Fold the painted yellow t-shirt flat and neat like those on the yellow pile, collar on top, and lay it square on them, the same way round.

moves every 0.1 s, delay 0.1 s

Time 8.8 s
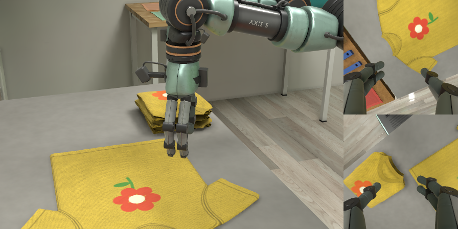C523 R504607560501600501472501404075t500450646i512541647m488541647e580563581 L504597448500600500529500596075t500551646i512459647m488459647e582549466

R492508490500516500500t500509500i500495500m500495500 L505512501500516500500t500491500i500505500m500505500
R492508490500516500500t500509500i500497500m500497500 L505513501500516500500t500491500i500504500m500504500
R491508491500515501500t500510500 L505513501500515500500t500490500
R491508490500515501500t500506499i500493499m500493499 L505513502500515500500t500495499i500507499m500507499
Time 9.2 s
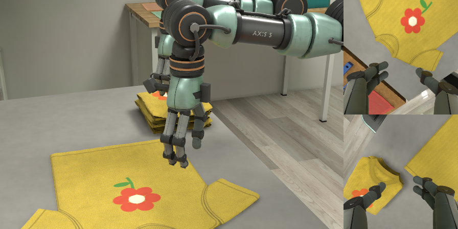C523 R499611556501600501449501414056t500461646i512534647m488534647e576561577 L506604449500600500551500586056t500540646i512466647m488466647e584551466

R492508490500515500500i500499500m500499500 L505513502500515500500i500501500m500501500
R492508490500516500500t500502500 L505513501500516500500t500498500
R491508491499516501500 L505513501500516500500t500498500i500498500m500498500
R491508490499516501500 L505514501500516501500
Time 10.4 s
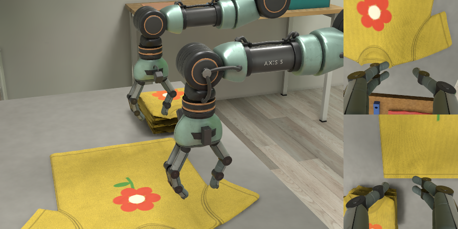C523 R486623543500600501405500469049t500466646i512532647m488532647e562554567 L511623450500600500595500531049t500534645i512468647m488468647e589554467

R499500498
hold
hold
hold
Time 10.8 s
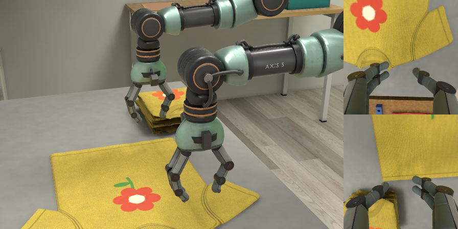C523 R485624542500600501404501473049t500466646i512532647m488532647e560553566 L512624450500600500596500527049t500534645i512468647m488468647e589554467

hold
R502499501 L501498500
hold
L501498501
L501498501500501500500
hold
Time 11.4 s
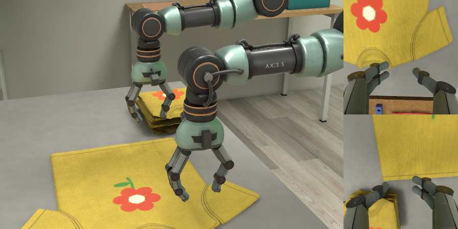C523 R486624542500600501404501473049t500466646i512532647m488532647e561553567 L512624450500600500596500527049t500534645i512468647m488468647e589554467

L501499500
R501504500 L501505500
R500515500 L500516501500499501500
R499523500499500501500 L500523501
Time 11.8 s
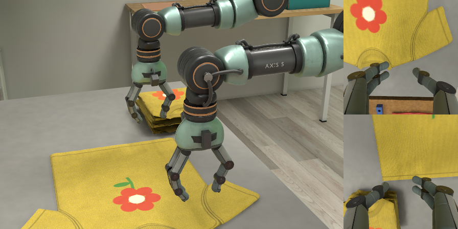C523 R486624542500600501404501473049t500466646i512532647m488532647e560553567 L512625450500600500597500526049t500534645i512468647m488468647e589554467

R498525500 L499524501
R498525500 L498524501500499500500
R498524500 L499524501
R499517500 L500518501
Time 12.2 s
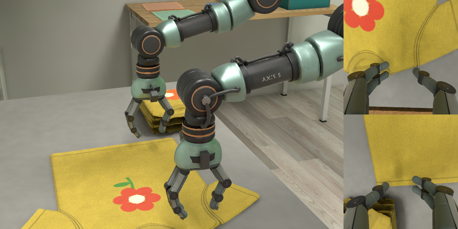C523 R485636542500600500404500473049t500466646i512532647m488532647e556551566 L511636451500600500596500528049t500534645i512468647m488468647e586552466

R500507500 L501508500
hold
R502498501
R502498501500499500500 L502498501
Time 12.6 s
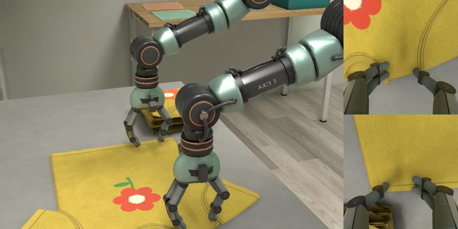C523 R484641541500600500404500473049t500466646i512532647m488532647e552548566 L511641451500600500596500528049t500534645i512468647m488468647e583550465

hold
hold
R501500500 L501500500
R502501501 L501501500
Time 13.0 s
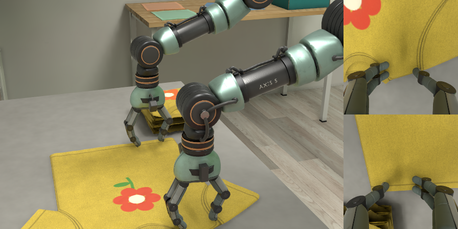C523 R484641542500600500404500472049t500466646i512532647m488532647e552548566 L511641451500600500596500528049t500534645i512468647m488468647e583550465

R502501501 L501501500
R502502501 L501501500
R501502500 L502502500
R501502500 L501502500
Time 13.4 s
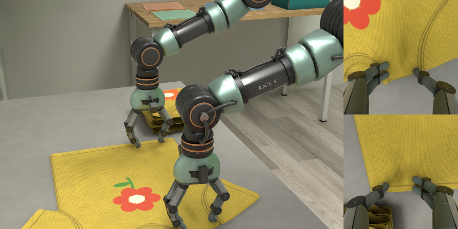C523 R484642542500600500404500472049t500466646i512532647m488532647e552547566 L511642451500600500596500528049t500534645i512468647m488468647e582550464

R501501500 L501502501
R502502501 L502502501
R502502501 L502502501
Ri500501500m500501500
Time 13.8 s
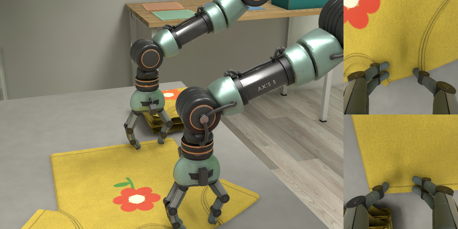C523 R484643542500600500404500472049t500466646i512532647m488532647e550546566 L511643451500600500596500528049t500534645i512468646m488468646e581549464

hold
hold
Rt500505500i500495500m500495500 Lt500495500i500505500m500504500
hold
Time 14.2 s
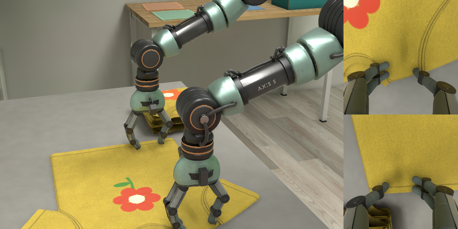C523 R484643542499600500404499472049t500466646i512532647m488532646e550546565 L511643451500600500596500528049t500534645i512468646m488468646e581549464

Rt500505500i500495500 Lt500495500m500505500
Rt500505500i500495500m500495500 Lt500495500i500505500m500504500
Rt500505500i500495500m500495500 Lt500495500m500504500
Rt500505500i500495500 Lt500495500i500504500m500504500
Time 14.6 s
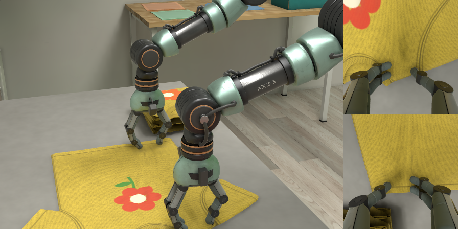C523 R484643542500600500404500472038t500472646i512526647m488527646e550546565 L510643451500600500596500528039t500529645i512473646m488472646e581549464

Rt500505500i500495500m500495500 Lt500495500i500504500m500504500
Rt500505500i500495500 Lt500495500i500504500m500504500
Rt500505500i500495500m500496500 Lt500495500i500504500m500504500
R502502501t500505500i500495500m500496500 Lt500495500i500504500m500504500
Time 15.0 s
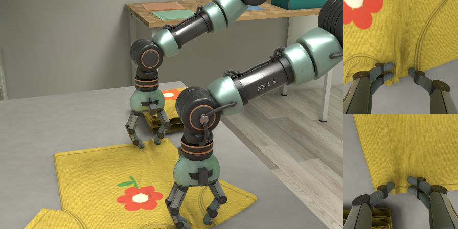C523 R484643542500600500404500472028t500477646i512521646m488522646e550546565 L510643451500600500596500528030t500524645i512477646m488477646e581549464

Rt500505500i500495500m500496500 Lt500495500i500504500m500504500
Rt500505500i500495500m500496500 L502502500t500495500i500504500m500504500
R503502501t500505500i500495500m500496500 Lt500495500i500504500m500504500
Rt500505500i500495500m500496500 Lt500496500i500504500
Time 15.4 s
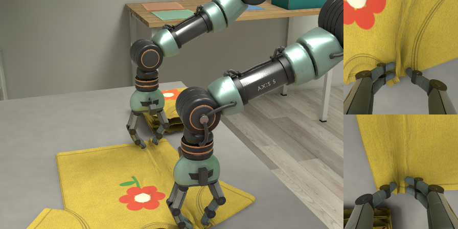C523 R484643542500600500404499472017t500482645i512516647m488517646e549545565 L511643451500600500596500528020t500518645i512481646m488481646e581548464

Rt500505500i500495500m500496500 Lt500496500i500504500m500504500
Rt500505500i500495500m500496500 Lt500496500i500504500
Rt500505500i500495500m500496500 Lt500496500i500504500m500504500
Rt500505500i500495500m500496500 Lt500496500i500504500
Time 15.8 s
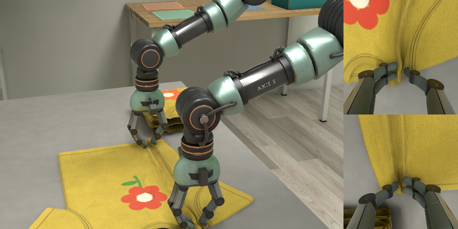C523 R484643541499600500404499472008t500487646i512511647m488513646e550546565 L511643451500600500596500528012t500514645i512485646m488485646e581548464

Rt500505500i500495500m500496501 Lt500496500i500504500m500504500
Rt500503500i500495500m500496501 Lt500496500i500504500
R502502501t500500499i500494499m500495500 Lt500496500i500504500m500504500
Rt500500499i500494499m500494499 Lt500496500i500504500
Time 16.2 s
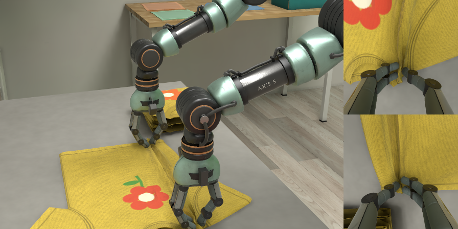C523 R484643541499600500404499472002t500489646i512508647m488509647e550546565 L511643451500600500596500528005t500510645i512489646m488488646e581548464

R503502501i500494499m500494499 Lt500501500i500505500m500504500
Ri500494500m500495500 Li500505500m500505500
Rm500495500 Li500506500m500505500
Rt500505498i500496498m500497499 Li500506500m500505500
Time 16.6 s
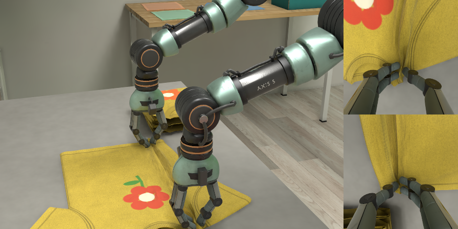C523 R483642541499600500404499472001t500487646i512504648m488505647e550546565 L510643451499600500596501528004t500512646i512491647m488490647e581548464

R504503501t500517492i500488493m500489494 Li500507500m500506500
Rt500527486i500480489m500481490 Li500501499m500506500
Rt500529483i500478487m500479488 L505503501m500507499
Lt500493497i500507497m500505497
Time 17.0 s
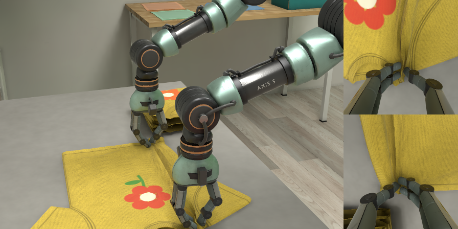C523 R484643541499600500404499472000t500489645i512502646m488503646e550546565 L510642451499600500596501528003t500514646i512493648m488494648e581549464

Ri500479488 Lt500483492i500516493m500513493
L504502501t500474486i500523489m500520489
Lt500471483i500525487m500523487
L503502501
L503503501
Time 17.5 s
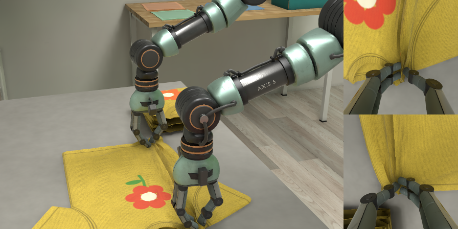C523 R484643541499600500404499472000t500490645i512502646m488503646e550546565 L510643451499600500596501528001t500513646i512494647m488495647e581549464

hold
R503502502
hold
hold
L503502501
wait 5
R503503502 L503503501
hold
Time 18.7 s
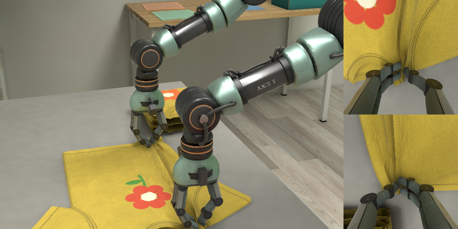C523 R484643541499600500404499472000t500490645i512502646m488503646e550546565 L510643451499600500596501528001t500513645i512494647m488495647e581549464

R503502502
L503502501
Lm500522488
hold
hold
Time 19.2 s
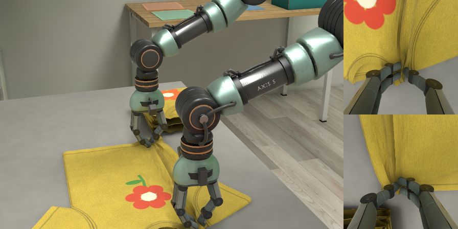C523 R484643541499600500404499472000t500490645i512502646m488503646e549546565 L510643451499600500596501528001t500513645i512494647m488495647e581549464

L503503501
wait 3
R503497502 L503498501
R504492502500500499500 L504493500
R503489501 L503489500
R502486501 L503487500
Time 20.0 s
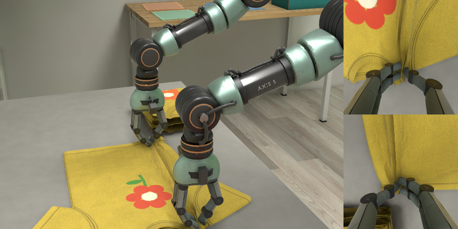C523 R484642542500600500404500472000t500490645i512502646m488503646e552548566 L511642451500600500596500528001t500513645i512494647m488495647e582550465

R503483501499500502500 L502483501500500502500
R503480501499500504500 L502479500499500504500
R503478501499500506500 L502478500498500506500
R502477501498500506500 L502478501498500506500
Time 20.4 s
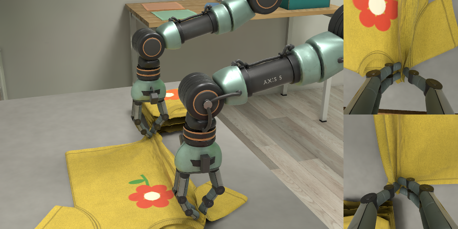C523 R484635542498600499404497472000t500490645i512502646m488503646e558552567 L511635451497600500596503528001t500513645i512494647m488495647e588554466

R502478501498500505500 L502478501498500505500
R501478501499500505500 L502478500498500505500
R501478500499500506500 L502479500499500505500
R502480500499500505500 L501480500499500505500
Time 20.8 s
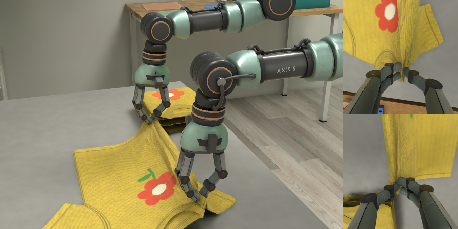C523 R485625542489599497405488473000t500490645i512502646m488503646e567557568 L511625451488599497595512528001t500512645i512494647m488495647e596558470

R502488501499500503500 L501487500499500503500
R501495501
hold
hold
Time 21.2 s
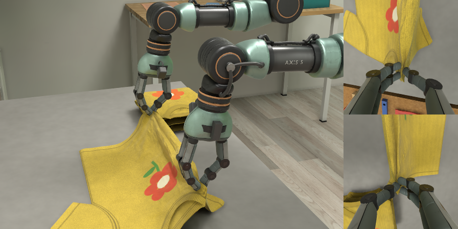C523 R485620542484599495405483473000t500490645i512502646m488503646e571558569 L511620451484599496595517528001t500512645i512494647m488495647e599559471

hold
hold
hold
hold
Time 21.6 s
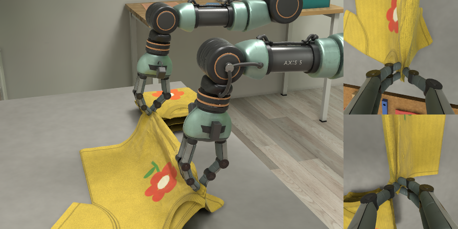C523 R485620542484599495405483473000t500490645i512502646m488503646e571558569 L511620451484599496595517528001t500512645i512494647m488495647e598559471

hold
hold
R501489500499500502500 L501489500500500503500
R501479501498500504500 L501479500500500505500
R503476501497500504500 L501475500500500505500
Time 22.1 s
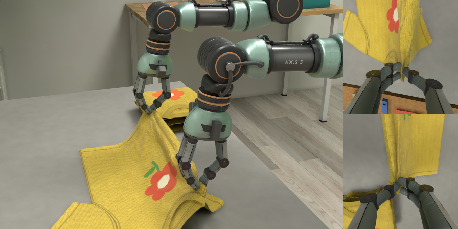C523 R484618542483598495405482473000t500490645i512502646m488503646e571559569 L511618451482598496594518528001t500512645i512494647m488495647e599559472

R503476501497501504500 L501475500500501505500
R501476501497501504500 L501476500500501505500
R501477501497500504500 L500477499500500505500
R501476501498500504500 L500477499500500505500
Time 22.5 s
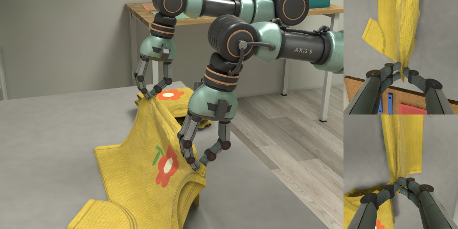C523 R485608542476597490407475475000t500490645i512501646m488503646e575560569 L511608451474597496593526527001t500512645i512494648m488495647e602560472

R502476501498501504500 L501476500500500505500
R502477500497501504500 L502476500500500505500
R502477500497500504500 L501476500500500505500
R501476501497500504500 L501476500499500505500
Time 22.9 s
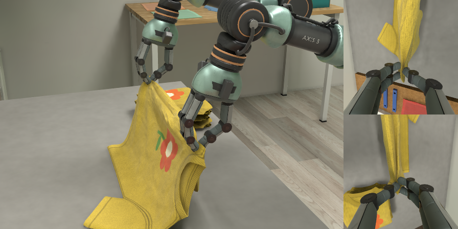C523 R485598542470595487408468477000t500490645i512501646m488503646e577561570 L511598450467594496591532527001t500512645i512494648m488495647e605561473

R501477501497500504500 L501477500499500504500
R501477501498501504500 L500477500500500504500
R502477501498501504500 L500476500500500505500
R502477500498500504500 L502477500500500505500t500472484
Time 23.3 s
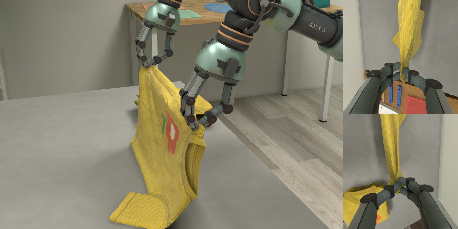C523 R485588542464592484410461478000t500490645i512501646m488503646e579561570 L510588450461592496588539527001t500512645i512494648m488495647e605561474

R502477501497500504500 L502478500500500504500
R501477501497501503500 L502477500500500504500
R501479501498501503500 L501477500500500505500
R501477500498500504500 L501477500500499505500
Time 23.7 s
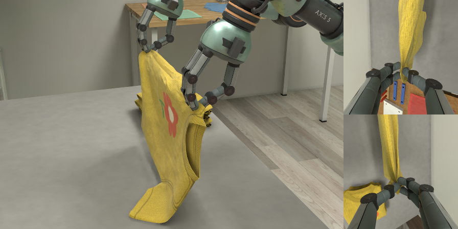C523 R485578542459589480412456481000t500490645i512501646m488503646e578561570 L510578450455589496585544527001t500512645i512494648m488495647e605561473

R501477500498500504500 L502478500500499504500
R501477501497500504500 L502478500500500504500
R502477501497500504500 L501477500500500505500
R502478501498501504500 L501478500500499505500
